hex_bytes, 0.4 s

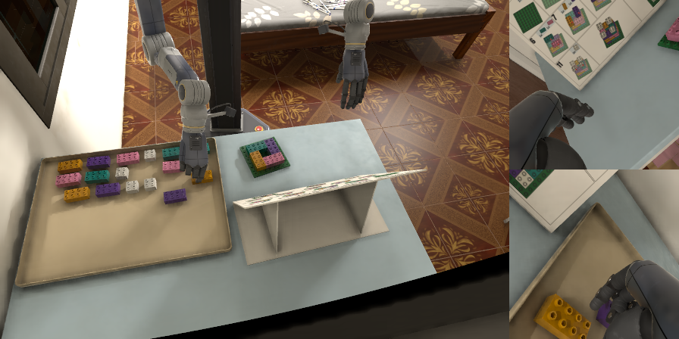R -144 786 501, -21 98 -4, 20 0 -98, 22, tips 15 21 124, 15 73 125, 6 43 74, -10 40 66, -22 39 59. L 311 704 768, 0 100 0, -3 0 100, 96, tips 15 12 123, 21 -106 124, 4 -106 125, -12 -107 122, -28 -104 102. Base. Camera 836, 3 84 55, 100 -4 0

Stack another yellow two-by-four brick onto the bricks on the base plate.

8298098E9800800800C4C800800800800800800800800800800800800800800800800800800800800800000800800800800800800800800800800800800800800800800800800
